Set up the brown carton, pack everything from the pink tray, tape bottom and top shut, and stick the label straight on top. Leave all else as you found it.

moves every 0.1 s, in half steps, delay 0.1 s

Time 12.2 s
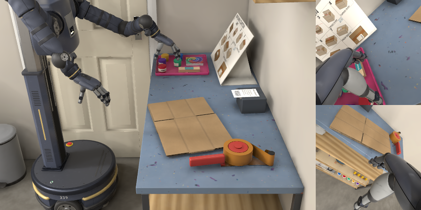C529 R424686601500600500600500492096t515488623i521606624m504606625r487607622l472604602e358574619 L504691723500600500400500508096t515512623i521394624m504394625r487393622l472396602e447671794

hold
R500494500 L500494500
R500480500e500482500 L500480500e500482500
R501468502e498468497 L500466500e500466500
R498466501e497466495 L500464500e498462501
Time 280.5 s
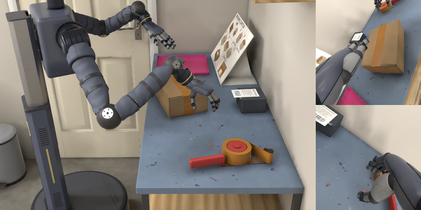C529 R537688585509600499599491487060t515509624i521584625m504585626r487585622l472587609e446676550 L490669700507600494427509567029t556396574i527356597m504347602r482355597l460380588e418660766

hold
hold
B500500496
B500500486
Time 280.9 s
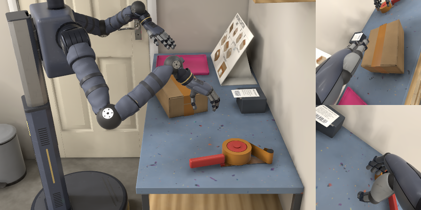C529 R537688585509600499599491486060t515509624i521584625m504585626r487585622l472587609e446676550 L491669699507600494427509568029t556396574i527356597m504347602r482355597l460380588e418660766

R500500498 B500500473
R499502494 B500500460
L502500496 B500500449
R497500496 B500500440
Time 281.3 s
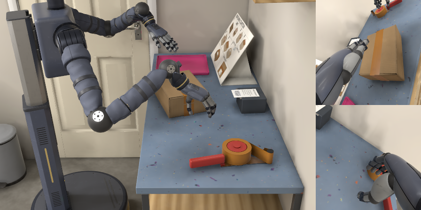C529 R529689567508600498597491475060t515509624i521584625m504585626r487585622l472587609e434676543 L495669687506600493435509575029t556396574i527356597m504347602r482355597l460380588e430660760

L500500498 B500500433
B500500427
B500500424
R499500498 L499498498 B500500423
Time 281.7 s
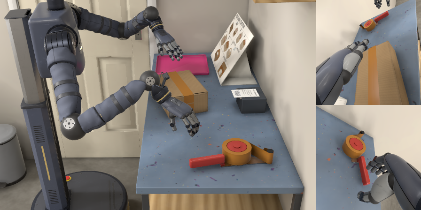C529 R508689536508600496589491456060t515509624i521584625m504585626r487585622l472587609e410676532 L500669660504600492452509587029t556396574i527356597m504347602r482355597l460380588e453660746

B500500424
B500500427
L498500501 B500500433
B500500441
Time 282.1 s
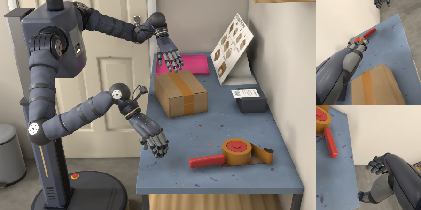C529 R480689510507600495577491437060t515509624i521584625m504585626r487585622l472587609e384676528 L500669633503600491472509596029t556396574i527356597m504347602r482355597l460380588e472660727

B500500450
B500500460
R503500503 L501500504 B500500472
B500500485
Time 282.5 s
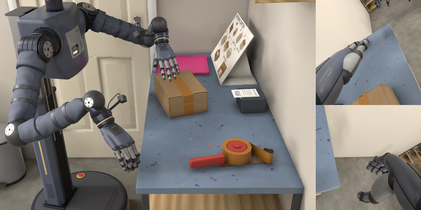C529 R462689498506600494569491428060t515509624i521584625m504585626r487585622l472587609e369676528 L496669617501600491484509598029t556396574i527356597m504347602r482355597l460380588e481660715

R504498504 L501500504500500500500
hold
hold
hold
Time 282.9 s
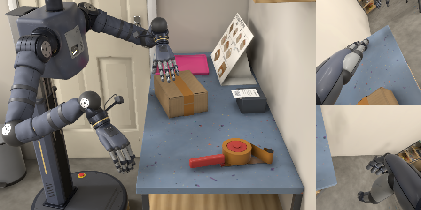C529 R461689498506600494568491428060t515509624i521584625m504585626r487585622l472587609e368676528 L496669617501600491485509599029t556396574i527356597m504347602r482355597l460380588e481660714

hold
Lt503502501i500502502l501500500
Lt518519511i498510510m500507506r500502502
Lt521547530i496520518m500519515r502511511l502500500
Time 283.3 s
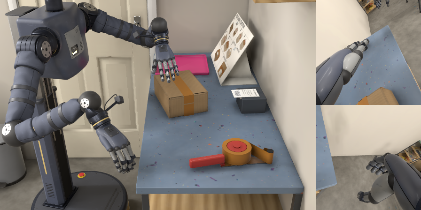C529 R461689498506600494568491428060t515509624i521584625m504585626r487585622l472587609e368676528 L496669617501600491485509599031t561400577i526359600m504348603r482355598l461381590e481660714

Lt501576544i495527521m500529518r503522518l504505505
Lt458591540i496527517m500533516r504530519l508509508
Lt445573523i498517509m500528509r503522512l508511509
Lt453543506i499511505m500518505r502516507l506506505
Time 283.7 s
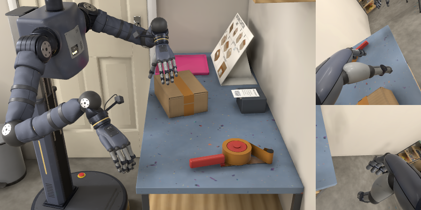C529 R461689498506600494568491428060t515509624i521584625m504585626r487585622l472587609e368676528 L496669617501600491485509599090t540493626i521390622m504385624r486384618l469390599e481660714

Lt475519497i500504502r501509503l503505504
Lt490508498
Lt496504499
R513504523506496500500 L501504513491490505500t499489501i500508502m499509500r500509500l501506503
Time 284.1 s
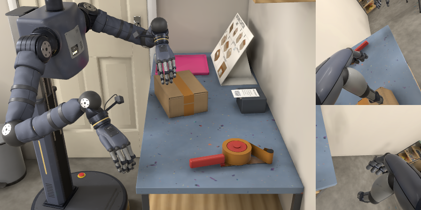C529 R461689498506600494568491428060t515509624i521584625m504585626r487585622l472587609e368676528 L496669617501600491485509598096t516512623i521394624m505393626r487393621l471396602e481660714

R539510562516490499500 L503510535475474515500t499487501i500512501m499512499r500513500l501508504
R562516596524484499500 L506514560465460524500t500486501i500513501m500511500r500512500
R571518612527482500500 L507512572462456527500i500510500m500512500r500512500l500504502
R574522614528480498500 L506510577464456528500t500497499i500510500m500511500r500506500l500509503
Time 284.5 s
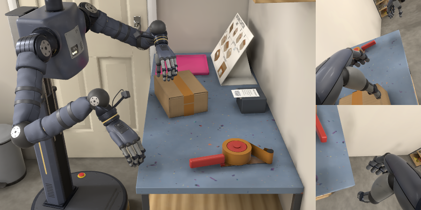C529 R470691513506600507574500433060t515509624i521584625m504585626r487585622l472587609e375678530 L497671625493596472463523590076t515498627i521407626m504405625r487406621l472403606e474667725

R572526610530480500500 L501508578466456528500t500498498i500504500m500505500r500505500l500510503
R571524609530480500500 L501508584469454531500i500503500m500504500r500504500
R571522609530482497500 L502508591470454533500t500497500i500502500
R574520609530482497500 L504510598472456532500t500499500i500499500m500501500
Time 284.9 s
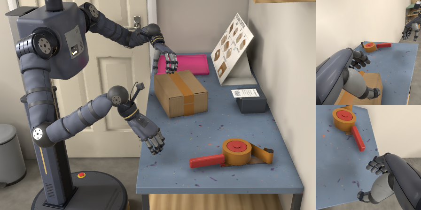C529 R485696538503596529583514446060t515509624i521584625m504585626r487585622l472587609e390684536 L497672641488583446430532564065t515494624i521414626m504414625r487413621l472413609e455672747

R574520609528480498500 L503512601475456532500t500494500i500503500m500502500r500501500e398472587
R571516603528482498500 L502516599478456532500t500499500i500499500m500501500e401456578
R567514596527484497500 L502520596479458530500t500492500i500504500m500503500e404458562
R565512593527484497500 L505524596482460530500t499500500i500500499m500500499e402484539
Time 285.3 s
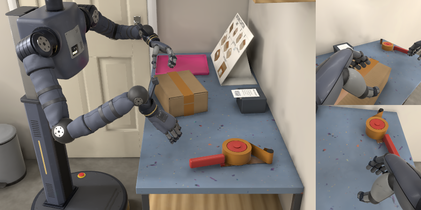C529 R500700562498587549590523462060t515509624i521584625m504585626r487585622l472587609e405687547 L497674662492568428408522531060t515491625i521415626m504416625r487415621l472413609e433665766

R569510597527482497500 L509534604483456532500m500499500e396510515
R574506606530480497500 L511546612485452533500i500499500m500499500e392522499
R578504613531480498500e569476545 L516562614486450535500t500501500
R575506613531480498500e567462522 L519574605487450536500
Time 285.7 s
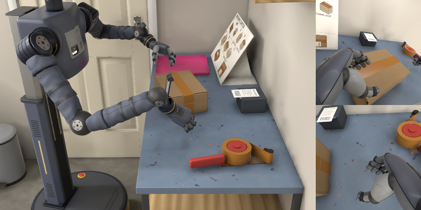C529 R517701589489573568594529484060t515509624i521584625m504585626r487585622l472587609e423685560 L500683688505556418400498492060t515490625i521415625m504416625r487415621l472413609e406666770

R564506601530482497500e559458513 L521582581490454534500
R551508590528484498500e553468530 L522586553493458528500
R534514578526486498500e541482544 L521578516495464524500
R517520566520488498500 L519562491495472521500
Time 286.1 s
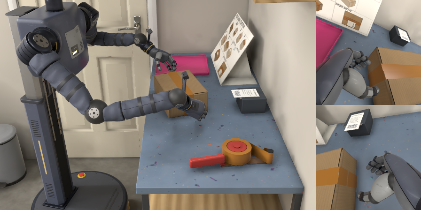C529 R528703610479557580595530504060t515509624i521584625m504585626r487585622l472587609e434677567 L505700700520553418410476463060t515490625i521416626m504416625r487415621l472413609e399676762

R506514536 L510536485497484511500
R501504510504500499500
hold
hold
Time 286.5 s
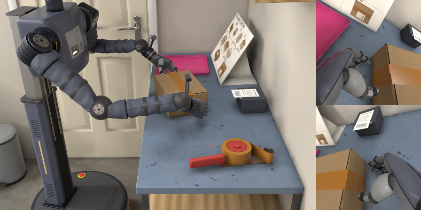C529 R528704615478553582595529507060t515509624i521584625m504585626r487585622l472587609e436677570 L507704698523553418414471457060t515490625i521416626m504416625r487415621l472413609e400681758

hold
hold
R501500499 L500500500
R500502497 L501502499
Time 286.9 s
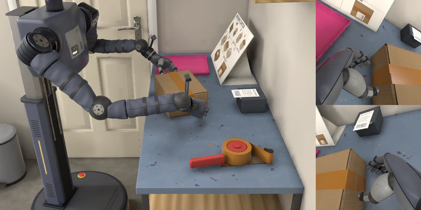C529 R528704615478553582596529507060t515509624i521584625m504585626r487585622l472587609e436677570 L506704698523553418414471457060t515490625i521416626m504416625r487415621l472413609e400681758

R500500497
hold
hold
hold
R494500517 L503498483
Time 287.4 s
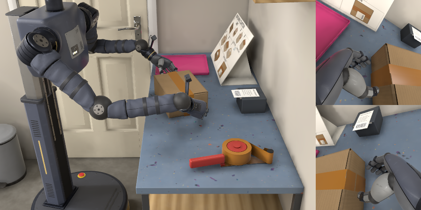C529 R528704614478553582596529507060t515509624i521584625m504585626r487585622l472587609e436677570 L507705698523553418414471457060t515490625i521416626m504416625r487415621l472413609e400681758

R489500532 L505498468
R490500534 L507498466
R493500525 L507500475
R495500521 L504502480
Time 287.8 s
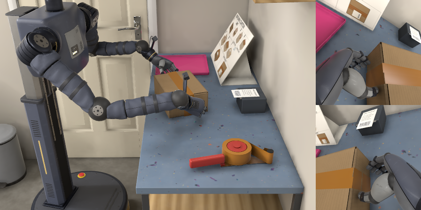C529 R527704619478553582596528507060t513510624i521584625m504585626r487585622l472587609e434679572 L508704693523553418414471457060t512490624i521416626m504416625r487415621l472413609e402684755

R494504520 L504504477t505501500
R494500514t506497501 L502500476t507501501
R493494507t508496501 L500494473501500501500t510502501
R492492497500504500500t510495501 L498492466t512503502
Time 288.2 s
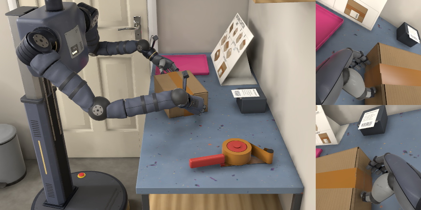C529 R526703619477553581595529508057t507512623i521584625m504585626r487585622l472587609e434679571 L508703691520553418414471459057t507488623i521416626m504416625r487415621l472413609e405684755

R488492487501506501500t514495501 L500490462499500499500t514504501
R482492478503506500500t517495502 L496492455499500499500t517505501
R480496472503506500500t519495502 L495494450499502499500t519505501
R479498465501508501500t521495502 L495496442499502499500t520506501
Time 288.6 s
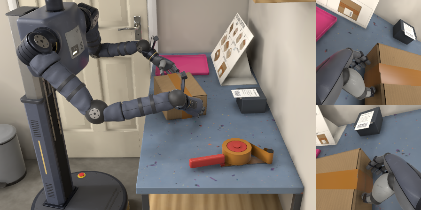C529 R524702611479554582596529505060t505510624i521584625m504585626r487585622l472587609e431681567 L508702684518554418412471462057t507488623i521416626m504416625r487415621l472413609e407687752

R476498460501510501500t523497501e466512466 L497498435497504500500t521506501
R473500454503510500500t524498500e462512462 L496498428497504500500t522507501
R471500451503510500500t526498500 L494498423497504500500t523507501
R471498448501512501500t526499500 L492498418497504500500t523508500
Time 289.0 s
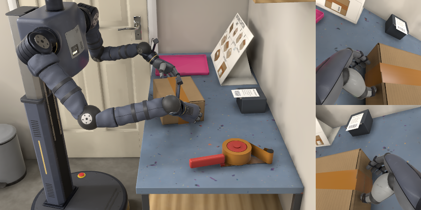C529 R519702598484554583596528500061t508509624i521584625m504585626r487585622l472587609e424682558 L507702672514554417410471466057t510488624i521416626m504416625r487415621l472413609e412691746

R469498447501512501500t526498500 L493498413499506501500t523508500
R470500444503512500500t526499500 L492498409497506500500t524508499
R468500442503514500500t526498499 L492498406497506500500
R468500442501514501500t526498499 L492498403497506500500t524507499
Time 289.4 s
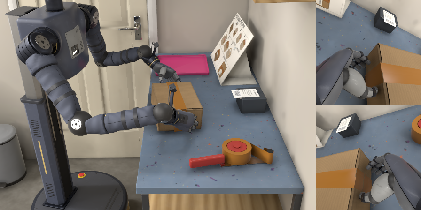C529 R514702583489554583596528495059t511510624i521584625m504585626r487585622l472587609e419683552 L506702659509554416408471472060t512490624i521416626m504416625r487415621l472413609e417695740

R467500444501512501500t526497499 L492496403499506501500
R468502445503512500500t525495499 L492498403499504501500t524504499e529524429
R469502447503514500500t524493499 L491498402497504500500
R469502449501514501500t523491499 L489498403497504500500t524502500
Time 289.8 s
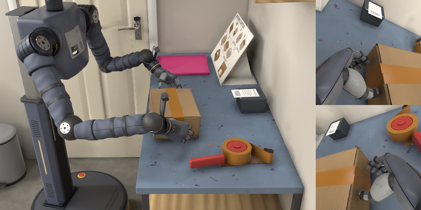C529 R508701566495554584595528488055t516515623i521584625m504585626r487585622l472587609e411683545 L506702643503554416407471479063t513494624i521416626m504416625r487415621l472413609e423699729

R471500451501512501500t522489500 L491498405499504501500t524501500
R472502455503510500500t521488500 L491498408499504501500t524499500
R475502458503510500500t520486500 L491498410497502500500
R477502464501510501500t519486500 L490498416497500500500t524497499
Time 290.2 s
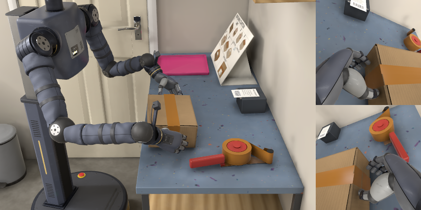C529 R502701549501553585594528481056t516514624i521584625m504585626r487585622l472587609e404681538 L504702625496554416405471486064t513495624i521416626m504416625r487415621l472413609e430701716

R479502468501510501500t519486499 L490498419499500501500t524496499
R481502474501510501500t519488499 L491496426499500501500e523500451
R484504480501510501500t519492499 L488498432499500501500t522500500e530496467
R491506487501510501500t520498500 L489504442499500501500t521506500e519496471
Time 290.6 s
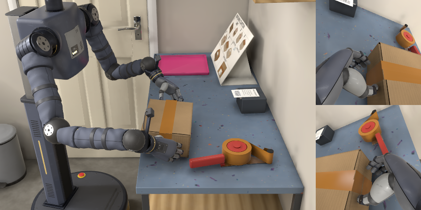C529 R497701538504553584593529478070t512499624i521584625m504585626r487585622l472587609e400679535 L504702614493554416405471490051t517481624i521416626m504416625r487415621l472413609e436701710

R493508493t520503500 L489506450497500500500t518511500e512498472
R496514501501508501500t509509502i500496500m500497500 L489512459t516514500e505500476
R500520508t505521501i500490500m501495499 L488516467t515516500
R502514511t506531499i500484499m501492499 L492512477t514517500
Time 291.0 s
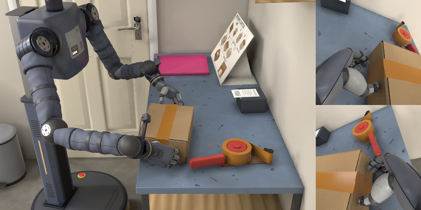C529 R496703534506553584593528475068t508501624i521585625m504583626r487585622l472587609e399679534 L504704609492553416405471491052t519483624i521416626m504416625r487415621l472413609e438700709

R501510510t509529498 L493504487t513516500
R503512497t509524498i500495499m500498499 L496502501t512515500
R503510483t509487501i500513501m499507501 L501500516t510510499
R501504483t507475502 L502502517t504504499
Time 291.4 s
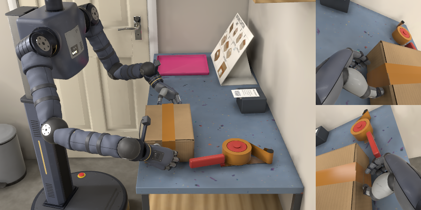C529 R496705532506553585592530475029t513530622i521571624m504577624r487585622l472587609e400679534 L503704609492553415405471491068t527499625i521416626m504416625r487415621l472413609e438700709

Rt502480502m500506501 Lt493495500
Rt500493500 Lt489491501
Rt499498500 L501498501t488491501
R501496499t499499500 L503496503t492494500
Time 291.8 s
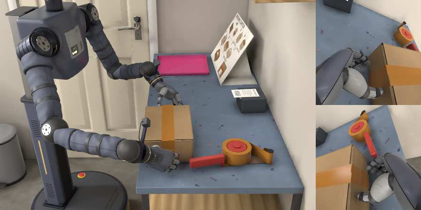C529 R496705531507553585592529474061t516508625i521584626m504584626r487585622l472587609e400678534 L503705611493553415405471490063t519494625i521416626m504416625r487415621l472413609e437700710

R499474490t499500500 L502474511
R496446481t499501500 L502448520
R497420479 L502420523
R498404480t500501500 L499404520
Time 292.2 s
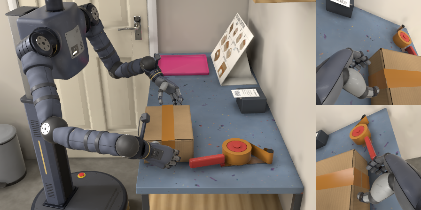C529 R495695527507553585592529474061t515508625i521584626m504584626r487585622l472587609e400675531 L504694614493553415405471490060t515491624i521416626m504416625r487415621l472413609e440699711

R499398484 L502398514e553476492
R499406490 L503408509
R499442496 L501444504
R500480500 L499480501
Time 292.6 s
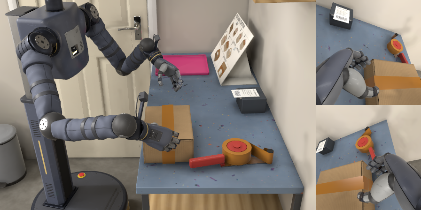C529 R495677525508553584592529473061t515509625i521584626m504584626r487585622l472587609e402669527 L504677617493553415405471490060t515491624i521416626m504416625r487415621l472413609e448695710

hold
hold
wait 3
R499498501
hold
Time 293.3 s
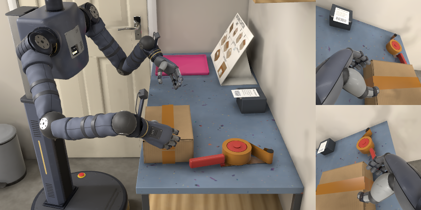C529 R495676525507553585592529474061t515509625i521584626m504584626r487585622l472587609e402668527 L504676617493553415405471490060t515491624i521416626m504416625r487415621l472413609e449694709

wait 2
Lt500501500i500499500
Lt500505501i501494501m500496501r500507499l500501500
Lt500513501i501487501m501489501r501527489l503518500
Lt500518499i502482499m502482500r502543465l506541486
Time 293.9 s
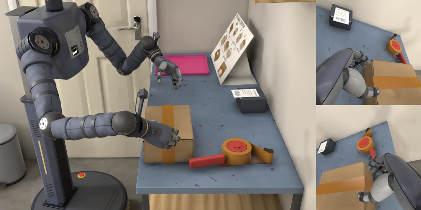C529 R495676525507553585592529474061t515509625i521584626m504584626r487585622l472587609e402668527 L504676617493553415405471490071t515496625i522409627m504411626r488425619l473418610e449694709

Lt500516498i502488499m502482499r502536450l506546461
Li502492498r502517458l503527455
Ll501507466
Ll500500488
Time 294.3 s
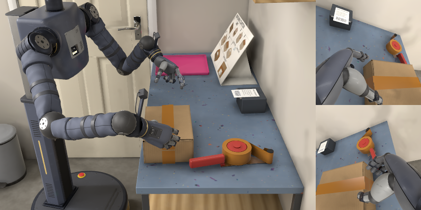C529 R495676525507553585592529474061t515509625i521584626m504584626r487585622l472587609e402668527 L504676617493553415405471490096t515512623i524396625m506394625r490460568l478461565e449694709

Lr500500498l501500498
R503496506496488493500t500508500i500493500m500491500r500492500l500491500 L514506506507498493500t500488501i500509501m500509500l501500497
R505490517485468481500t500512500i500489500m500488500r500488500l500488500 L541514514519494477500t500484501i500512501m500512500
R509486527478454474500t500511500i500489500m500488500r500488500l500488500 L560520521527492467500t500485501i500512500m500512500
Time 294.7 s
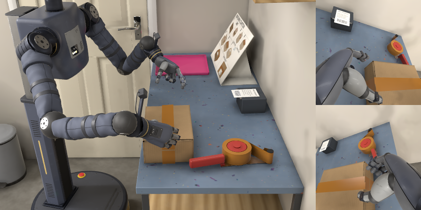C529 R495675527502556583596522483048t515515625i521578626m504577626r487578622l472579609e404667527 L508678618499559419403479487085t515502624i524403626m506401625r490460566l479461560e451693710

R513486534477448472500t500510500i500488500m500489500r500489500l500490500 L566524526530490464500t500488500i500510499m500512500
R514490539477448472500t500509500i500494500m500494500r500495500l500495500 L566524526530490464500t500486500i500511500m500512500
R516492540475448474500t500503500i500495500m500495500r500496500l500496500 L564524528530490461500t500486500i500512500m500512500
R517496539475448474500t500504500r500498500 L564524528530490461500t500488500i500513500m500512500
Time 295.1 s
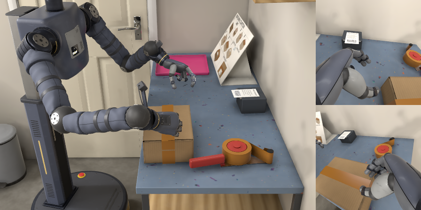C529 R497674534485571569598502519028t515525625i521568626m504567626r487569622l472570609e414663529 L523684625521573435403509478054t515486624i524417625m506416625r490460566l479461560e454691713

R520498536475448474500t500503499i500496499m500498499 L564526525530490464500t500492500i500512500m500512500e511492509
R519502532477446475500t500502500i500499500m500500499 L564524525530490464500t500498500i500505500m500505500e511492506
R520502528477446475500 L564524522530490464500t500498500i500504500m500505500e508494500
R519504523477448475500m500501500 L562524519530490464500m500501500e506496492
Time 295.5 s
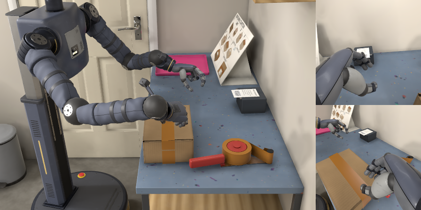C529 R501674540477585548582491556024t515527624i521566626m504566625r487567622l472569609e425657533 L538689631545577455411539478038t515479624i524427625m506426625r490460566l479461560e456689714

R519504518477448472500 L560524518530488464500t501492499i499505500m500505499r500500498l500499499e505498487
R517506512478446474500 L560526515530488461500t500498500i500501500m500501500r500500499l500499500
R517506509477446475500 L560526512530490461500t500493498i500504499m500505499r500500498l500499499
R517506506478446474500 L559526511530490464500t499503500i500498500m500500501r500500501l500500501
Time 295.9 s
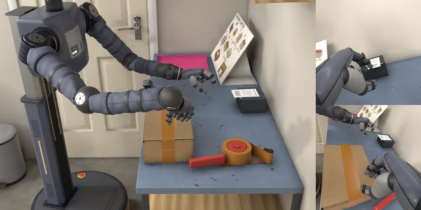C529 R505676542480595524551489585025t515527625i521566626m504566625r487567622l472569609e435648538 L552694635568569476427566484030t515475624i524431625m506429625r490460565l479461559e457689711

R515506505478446474500 L556528508530490464500
R512504508478448474500 L555530506530490464500
R512504510478448471500 L552530500530490464500t500502501e526482454
R508502509484458477500 L540524499524492470500e526482460
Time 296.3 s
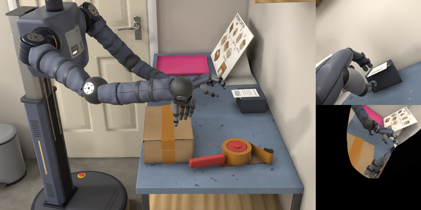C529 R508677543493600506518496598025t515527625i521566626m504566625r487567622l472569609e439644541 L563700638583555494444583494033t515477624i523429625m506429626r490460566l479461560e459688705

R504500504493478490500 L518510499e512490478
L503502500503500497500e500498494
hold
hold
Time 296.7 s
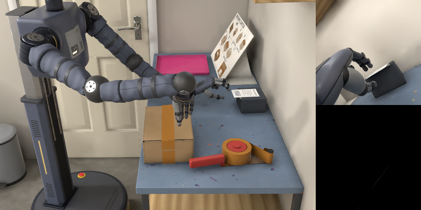C529 R509678544500600500503500600025t515527625i521566626m504566625r487567622l472569609e440643542 L567701637588547500453588500034t515478625i523429625m506429626r490460566l479461560e463686699

hold
L520504501
L535506500
L537504499
